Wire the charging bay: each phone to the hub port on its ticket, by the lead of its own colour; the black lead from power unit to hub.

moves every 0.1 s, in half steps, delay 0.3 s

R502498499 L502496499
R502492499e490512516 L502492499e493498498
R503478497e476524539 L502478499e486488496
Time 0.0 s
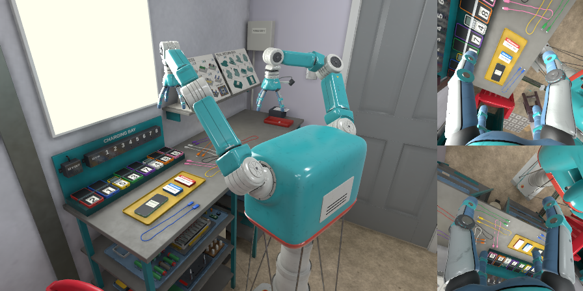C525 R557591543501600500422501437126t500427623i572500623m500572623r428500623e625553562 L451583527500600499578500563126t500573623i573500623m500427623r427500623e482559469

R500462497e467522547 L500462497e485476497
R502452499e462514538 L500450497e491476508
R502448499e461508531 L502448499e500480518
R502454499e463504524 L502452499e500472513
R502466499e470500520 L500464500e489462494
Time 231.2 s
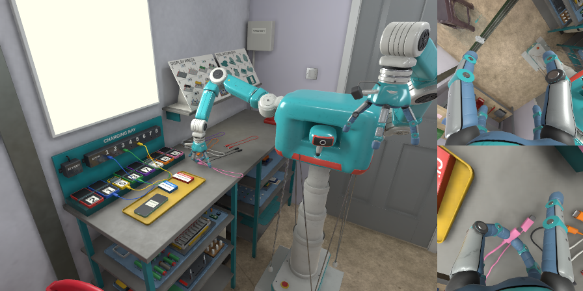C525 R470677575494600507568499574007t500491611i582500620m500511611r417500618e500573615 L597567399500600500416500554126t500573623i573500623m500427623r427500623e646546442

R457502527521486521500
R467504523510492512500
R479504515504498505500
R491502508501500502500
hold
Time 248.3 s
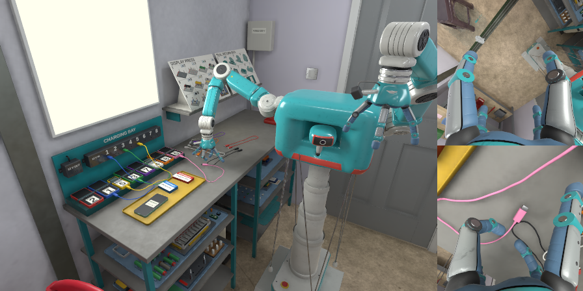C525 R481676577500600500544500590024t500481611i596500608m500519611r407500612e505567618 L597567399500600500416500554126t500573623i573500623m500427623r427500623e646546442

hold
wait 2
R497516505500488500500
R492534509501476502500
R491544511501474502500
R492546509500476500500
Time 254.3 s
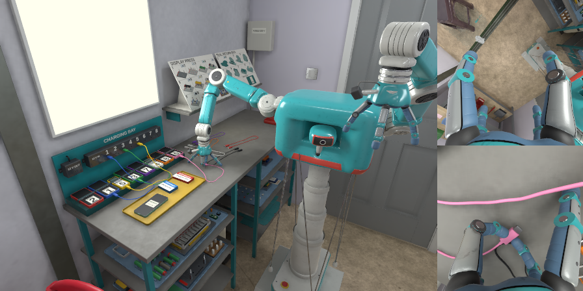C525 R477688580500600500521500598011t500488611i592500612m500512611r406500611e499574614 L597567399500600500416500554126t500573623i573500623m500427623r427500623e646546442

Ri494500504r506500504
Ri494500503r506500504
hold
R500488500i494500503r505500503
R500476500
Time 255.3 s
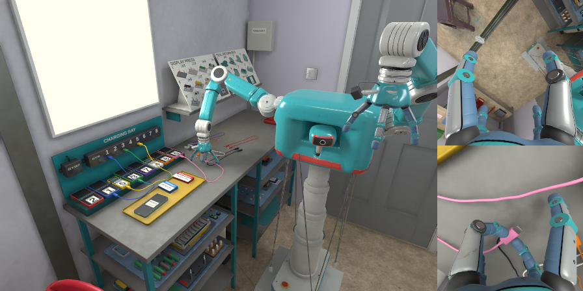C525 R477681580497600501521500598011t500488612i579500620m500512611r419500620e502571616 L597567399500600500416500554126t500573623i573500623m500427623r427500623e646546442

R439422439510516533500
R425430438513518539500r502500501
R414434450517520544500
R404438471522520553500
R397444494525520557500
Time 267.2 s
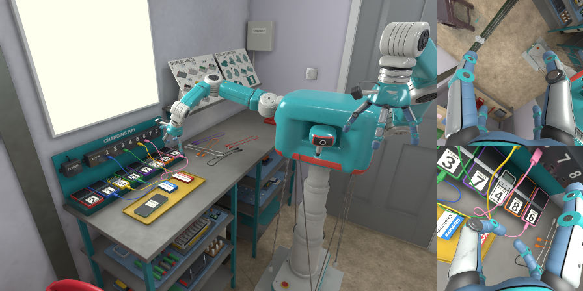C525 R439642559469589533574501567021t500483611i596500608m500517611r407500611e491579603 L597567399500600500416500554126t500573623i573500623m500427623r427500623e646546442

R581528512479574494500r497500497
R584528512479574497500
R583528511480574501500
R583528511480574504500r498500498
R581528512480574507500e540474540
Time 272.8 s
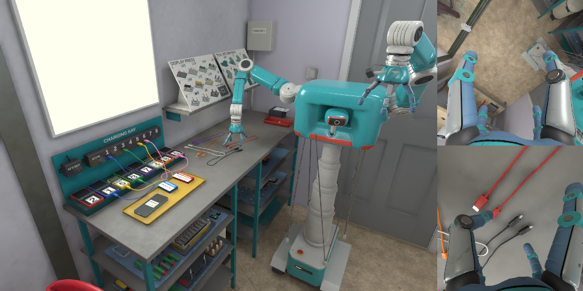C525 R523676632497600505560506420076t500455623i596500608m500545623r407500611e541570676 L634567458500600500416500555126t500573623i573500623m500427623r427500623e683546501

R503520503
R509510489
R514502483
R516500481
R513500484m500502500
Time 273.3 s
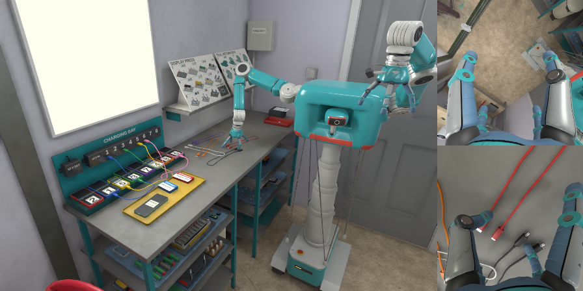C525 R522683636490598517547520414075t500455623i596500608m500544623r407500611e537575673 L634567458500600500417500555126t500573623i573500623m500427623r427500623e683546501

Rm500503500
Rm500504500
Rm500504500
Rm500505500
Rt500504498m500497496
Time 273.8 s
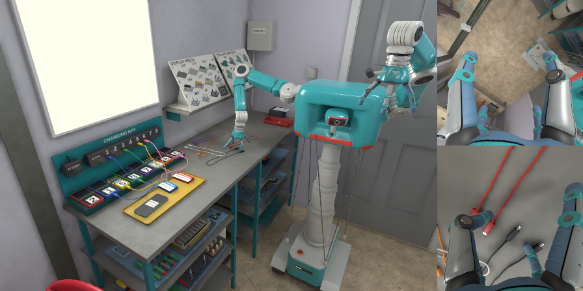C525 R525684633490598516547519414073t500455623i596500608m500542623r407500611e535577672 L634567458500600500416500555126t500573623i573500623m500427623r427500623e684546501

R500498500499502498500t500509493m500488488
R499496498495502497500t500512490m500487489
R497494497492500497500t500512491m500488493
R497494500490500495500t500509494m500489497
R497496500490500495500m500489499
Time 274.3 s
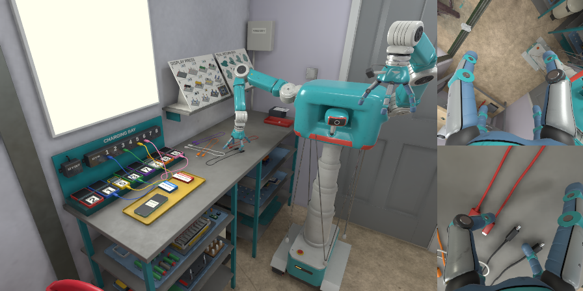C525 R525684632491598516547518414059t500462619i596500608m500535616r407500611e535577672 L634567458500600500416500555126t500573623i573500623m500427623r427500623e684546501

R499496498490500495500t500503499m500494500
R499498498490500495500t500503500m500495500
R500500500492500497500t500506500m500497500
R503500500495500497500t500507500m500497500
R503500500495500497500
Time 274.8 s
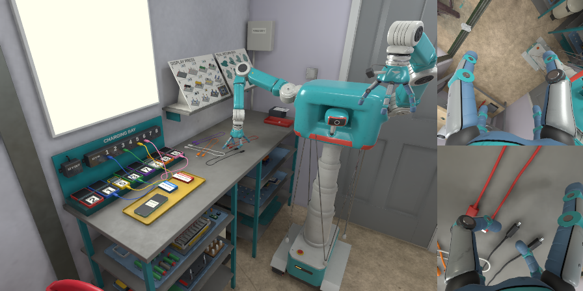C525 R524683631496600507548508413034t500473611i596500608m500521611r406500611e537575673 L634567458500600500416500555126t500573623i573500623m500427623r427500623e684546501

R500502500495500497500t500499500
R500502500495500497500t500502498i499500501m500493497r498500498
R503502500t500502500i501500500m500500499r497500498
R503502500t500503498i499500501m500496497r498500498
R502502499t500501501i501500500m500503501r497500497
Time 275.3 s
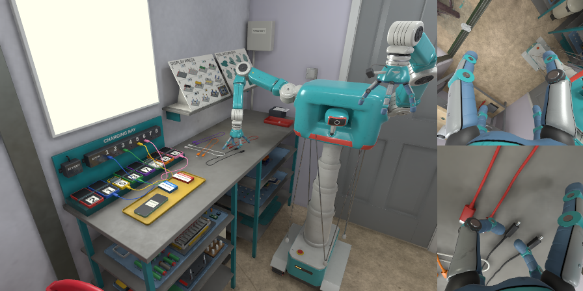C525 R525684631499600501548502412025t500479611i596500608m500518611r406500611e538574674 L634567458500600500416500555126t500573623i573500623m500427623r427500623e684546501

R502504499
R502504499r499500499
R501504502
R501510502
R501516502
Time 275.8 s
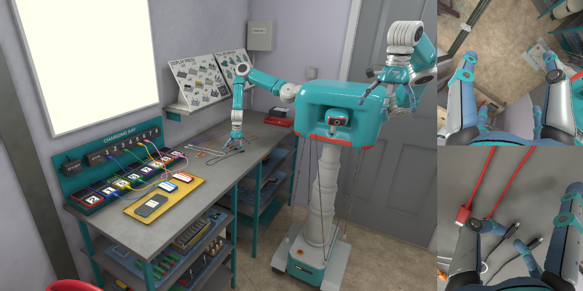C525 R525685630499600500548501412022t500482611i596500609m500517610r404500608e537575674 L634567458500600500416500555126t500573623i573500623m500427623r427500623e684546501

R500514500 L498498501
R500508500
hold
hold
R501496502t500505500m500496500
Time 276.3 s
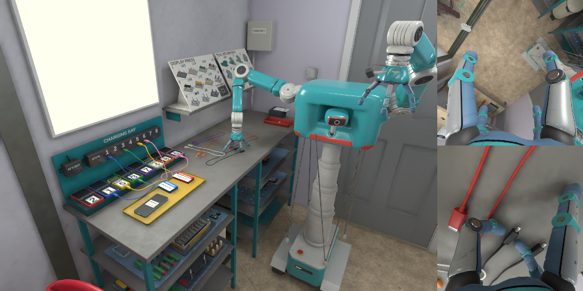C525 R525689630499600501548501412022t500482611i595500610m500518611r404500608e536577672 L634568458500600500416500555126t500573623i573500623m500427623r427500623e683546501

R501494502
R500494500t500505500m500496500
R500494500t500504500m500496500
Rt500504500m500496500
Rt500504500m500496500 L501496502
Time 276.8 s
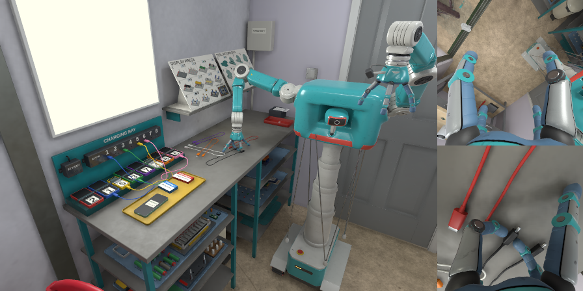C525 R525689631499600501548501412015t500486611i595500610m500515611r404500608e536577672 L634568458500600500416500555126t500573623i573500623m500427623r427500623e683546501

Rt500505500m500495500
Rt500501498i501500499m500497498r501500501
Rt500503496i499500501m500494495r504500503
Rt500505494i496500504m500491492r505500504
Rt500505496i494500505m500492494r505500504
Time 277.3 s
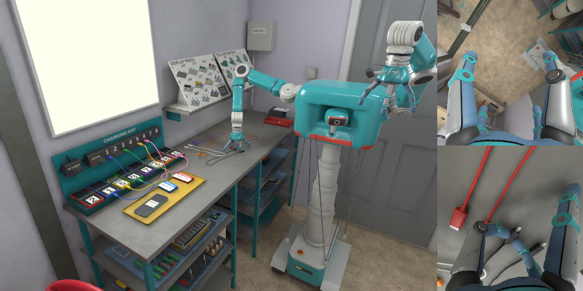C525 R525688630499600500548501412007t500491612i595500610m500512612r404500608e536577673 L634567458500600500416500555126t500573623i573500623m500427623r427500623e683546501

Rt500506497i494500505m500491495r505500504
R501496502i495500504r505500504
R501488502i495500503r506500504
R502478499500496500500i496500503m500491494r506500504
R506462495500488500500r506500504
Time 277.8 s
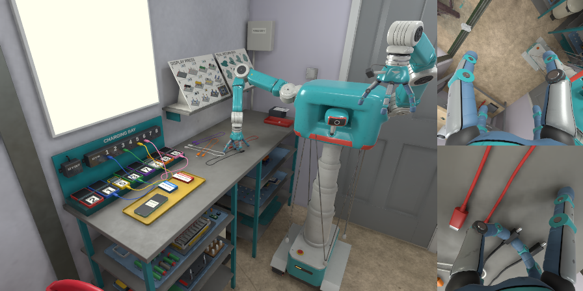C525 R525688630499600500548501412007t500491611i590500614m500511611r410500614e536577673 L634567458500600500416500555126t500573623i573500623m500427623r427500623e683546501

R511448491500480500500i496500502r506500503
R514436483499462498500i499500501r506500503
R520428475499446498500i499500500r505500503
R524424469500434500500i498500501r505500502
R523426465503428500500e516490513
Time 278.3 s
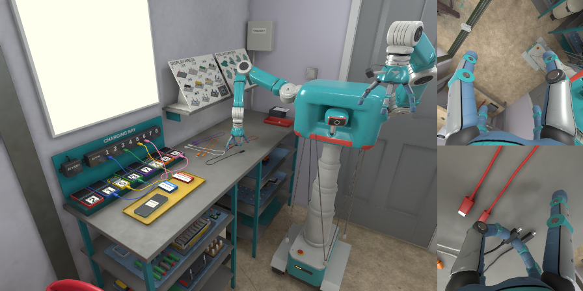C525 R526679629499600500558501419006t500491611i583500618m500511611r419500619e539572675 L634567458500600500416500555126t500573623i573500623m500427623r427500623e683546501

R518430463505426503500t500506495i496500502m500490493
R511434464508426506500
R505440466511426509500
R503442466510426512500t500506496i497500501
R501442467508428512500
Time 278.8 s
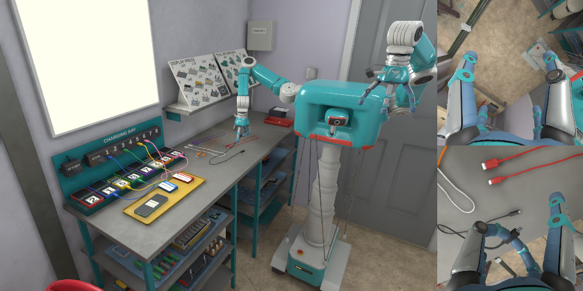C525 R532660619497600502595503470006t500491611i581500620m500511611r425500622e544567678 L634567458500600500416500555126t500573623i573500623m500427623r427500623e683546501

R502444469506432513500i497500501
R503454476502446511500
R501466483501460510500
R501472486501468507500
R501472486500468506500e509484495
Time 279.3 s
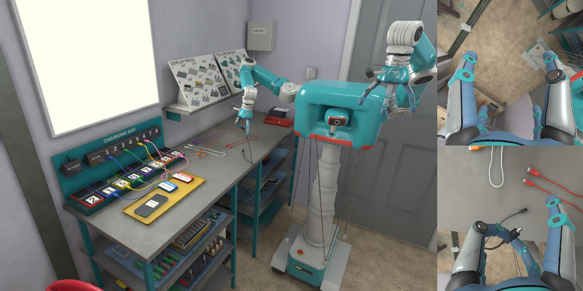C525 R532644610483598504592515537006t500491611i576500621m500511611r425500622e543568677 L634567458500600500416500555126t500573623i573500623m500427623r427500623e683546501

R501470483498464507500e523456490
R501464480498456510500e535440488
R503460479498454510500e538444491
R501464483498460510500e534458497
R500474487498472507500e524474500
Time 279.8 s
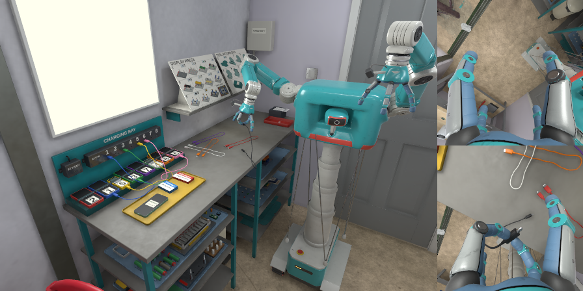C525 R532637606475597497572521566006t500491611i576500621m500511611r425500622e546563676 L634567458500600500416500555126t500573623i573500623m500427623r427500623e683546501

R500488494497486503500
hold
hold
hold
hold
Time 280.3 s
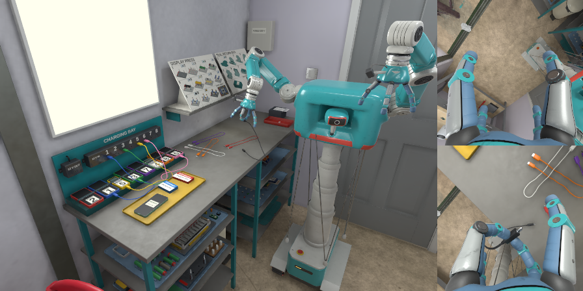C525 R532630602471595488551526582006t500491611i576500621m500511611r425500622e553553675 L634567458500600500416500555126t500573623i573500623m500427623r427500623e683546501

hold
hold
hold
hold
hold
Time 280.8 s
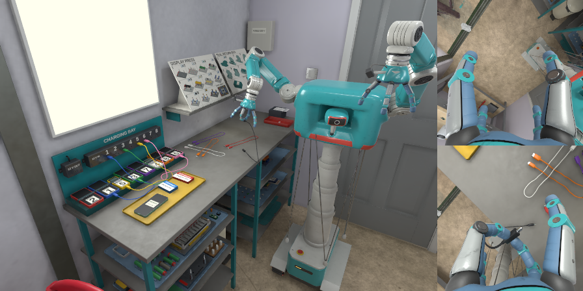C525 R532630602471595487551526582006t500491611i576500621m500511611r425500622e553553676 L634567458500600500416500555126t500573623i573500623m500427623r427500623e683546501

hold
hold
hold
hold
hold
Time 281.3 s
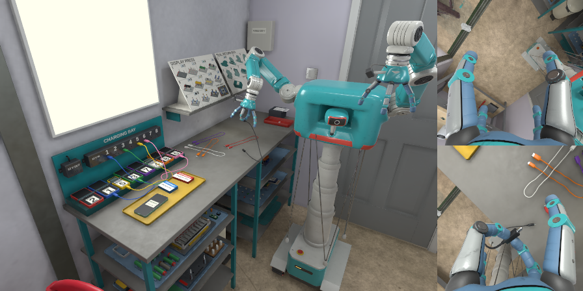C525 R532630602471595487551526582006t500491611i576500621m500511611r425500622e553553676 L634567458500600500416500555126t500573623i573500623m500427623r427500623e683546501

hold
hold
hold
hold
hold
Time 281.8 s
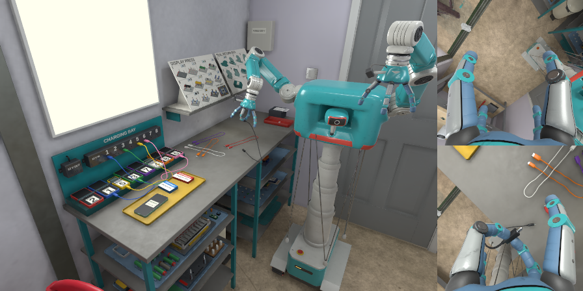C525 R532630602471595487551526582006t500491611i576500621m500511611r425500622e553553676 L634567458500600500416500555126t500573623i573500623m500427623r427500623e683546501

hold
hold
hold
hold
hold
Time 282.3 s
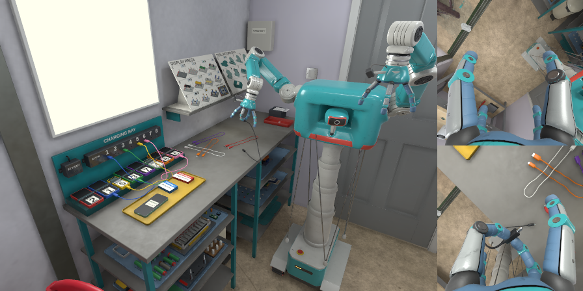C525 R532630602471595487551526582006t500491611i576500621m500511611r425500622e553553676 L634567458500600500416500555126t500573623i573500623m500427623r427500623e683546501

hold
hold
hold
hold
R500496500 L503498500
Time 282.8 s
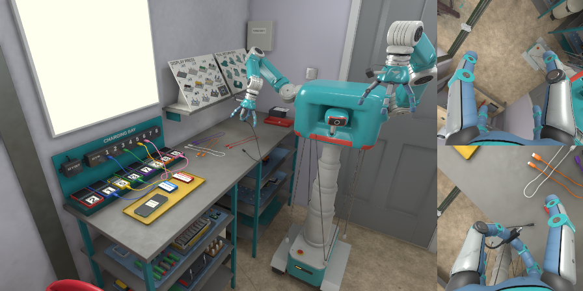C525 R532630602471595487551526582006t500491611i576500621m500511611r425500622e553553676 L634567458500600500416500555126t500573623i573500623m500427623r427500623e683546501

B502500499
B509500499
B517500499
L496500495 B524500499
B531500499
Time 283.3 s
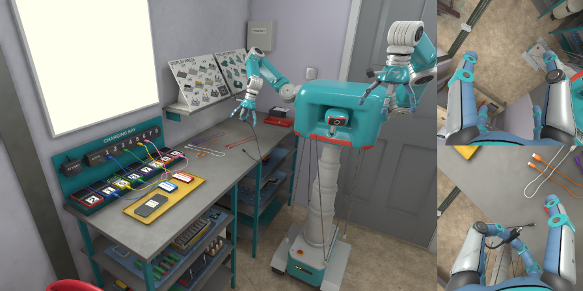C525 R532630601471595487551526582006t500491611i576500621m500511611r425500622e553553675 L634567458500600500416500555126t500573623i573500623m500427623r427500623e683546500

B538500499
B545500499
B552500499
B557500498
B560500498
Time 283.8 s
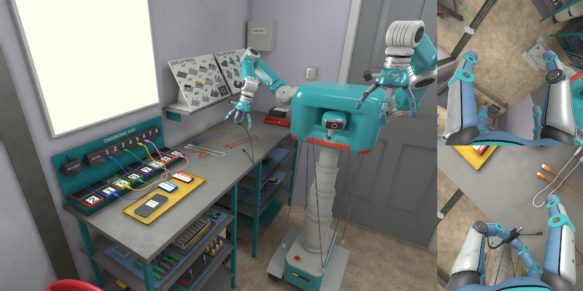C525 R522630587471595487551526582006t500491611i576500621m500511611r425500622e545553663 L625567444500600500416500555126t500573623i573500623m500427623r427500623e675546488

B565500499
B568500500
B568500500
B570500500
B571500500
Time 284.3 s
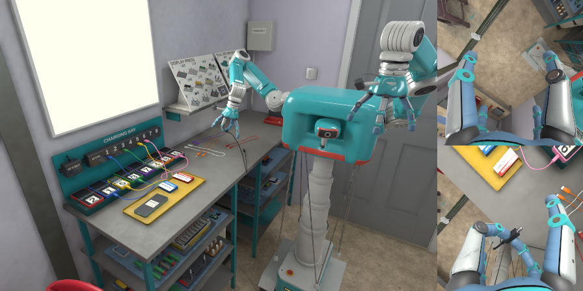C525 R504630560471595488551526582006t500491611i576500621m500511611r425500622e528553637 L606567416500600500417500555126t500573623i573500623m500427623r427500623e657546461

B570500500
B566500500
B564500500
B561500500
B556500500
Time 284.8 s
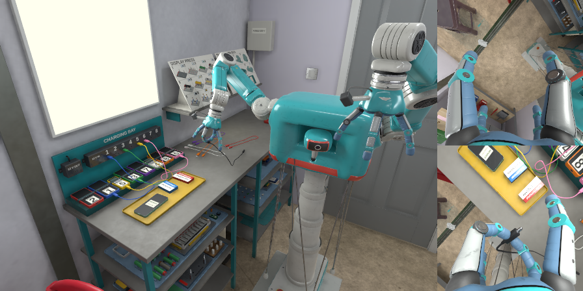C525 R483630527472595488552526582006t500491611i576500621m500511611r425500622e506553605 L584568384500600501417500555126t500573623i573500623m500427623r427500623e636546429

B551500499
B545500499
B539500500
B532499500
B524499500
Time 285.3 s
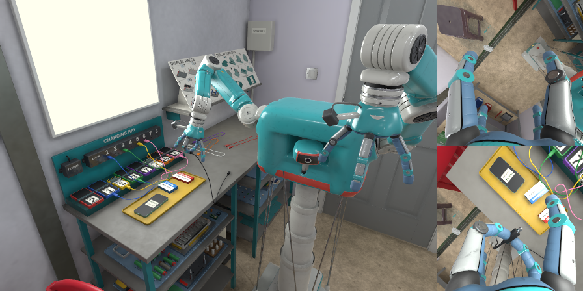C525 R465630502472595488552526582006t500491611i576500621m500511611r425500622e489553578 L567568358500600501417500556126t500573623i573500623m500427623r427500623e618546402

B516499502
B509499503
hold
hold
hold
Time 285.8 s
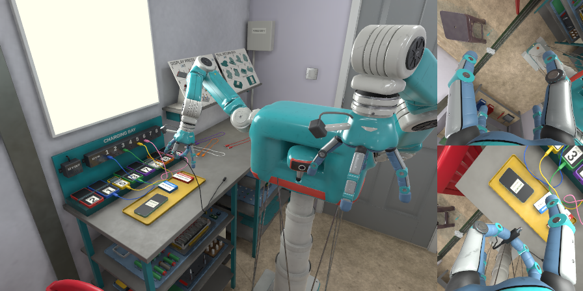C525 R458630491471595488552526581006t500491611i576500621m500511611r425500622e481553565 L559568347500600500417500556126t500573623i573500623m500427623r427500623e609546389

hold
hold
R495484491501494504500 B500500500
R487468479502488509500
R480452464502482514500
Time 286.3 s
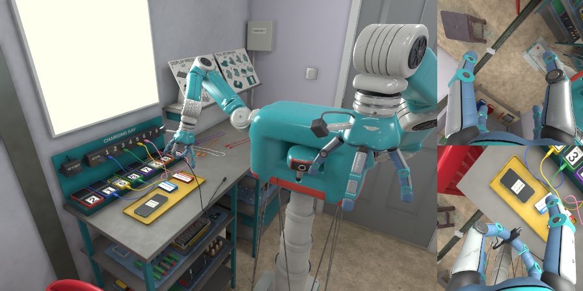C525 R458630490471595488552526582006t500491611i576500621m500511611r425500622e480553564 L559567346500600500417500556126t500573623i573500623m500427623r427500623e609546389

R474440454501476520500
R474438454501476520500
R475442458500480518500
R476444460500480518500
R473440457499478520500e420608456
